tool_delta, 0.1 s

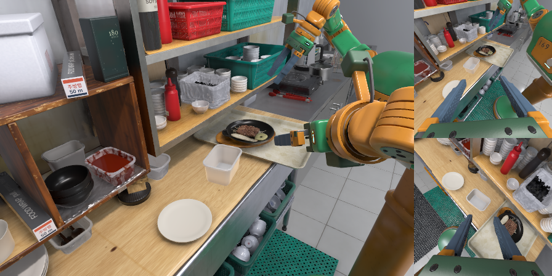R 207 244 789, -53 85 4, -12 -12 99, 50. L 164 229 377, -3 54 84, 100 -4 6, 80. Camera 623, -2 51 86, 100 4 0

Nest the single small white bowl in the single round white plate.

R521523544494502498494 L500501500500500500500
